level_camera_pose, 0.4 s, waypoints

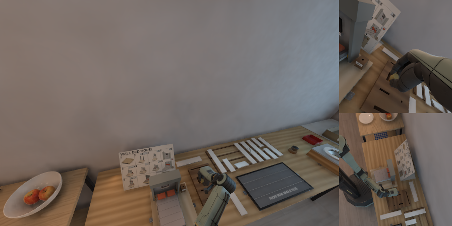R 235 836 406, -1 100 3, -26 -3 97, 13, tips 19 40 148, 31 71 150, 8 73 150, -14 52 67. Base. Head -30 33. Camera 980, 0 55 84, 100 0 0
R559709351499600503474497597013t500500500i500500500m500500500r500500500 B500500500 E500500

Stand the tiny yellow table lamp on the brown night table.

R537709350499600503474497597000t502521493i498490497m499489495
